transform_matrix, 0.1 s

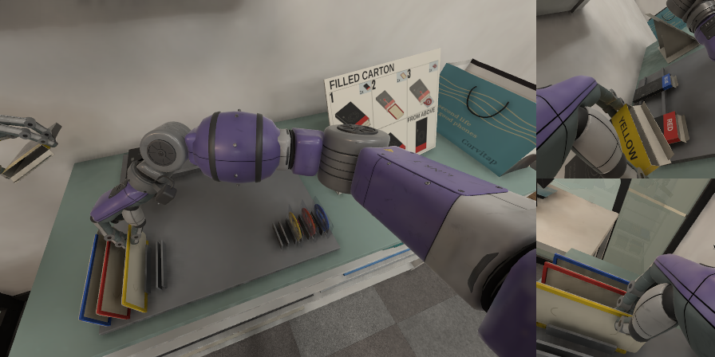R 430 173 88, -20 16 -97, 12 98 14, 0, tips 15 41 124, 23 52 125, 6 53 125, -10 40 64. L 622 333 190, 11 -32 -94, -32 88 -34, 85, tips 15 2 125, 23 -99 126, 7 -97 125, -10 -43 56. Base. Head -19 49. Camera 167 -25 488, 62 -21 -76, -32 -95 0
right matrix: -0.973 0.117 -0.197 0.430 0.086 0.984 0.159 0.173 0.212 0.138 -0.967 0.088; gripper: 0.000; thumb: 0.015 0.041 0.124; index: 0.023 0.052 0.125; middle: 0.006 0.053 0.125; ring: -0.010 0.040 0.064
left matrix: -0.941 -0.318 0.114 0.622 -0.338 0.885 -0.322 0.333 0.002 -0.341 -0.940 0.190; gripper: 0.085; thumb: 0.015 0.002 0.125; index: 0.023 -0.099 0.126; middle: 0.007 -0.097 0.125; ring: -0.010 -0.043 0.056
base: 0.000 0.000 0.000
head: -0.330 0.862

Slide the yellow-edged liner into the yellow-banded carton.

right thumb: 0.018 0.060 0.115; index: 0.021 0.043 0.121; middle: 0.005 0.044 0.120; ring: -0.010 0.040 0.061
left matrix: -0.941 -0.318 0.114 0.622 -0.338 0.885 -0.322 0.333 0.001 -0.341 -0.940 0.190; gripper: 0.070; thumb: 0.015 -0.005 0.126; index: 0.023 -0.096 0.127; middle: 0.006 -0.094 0.125
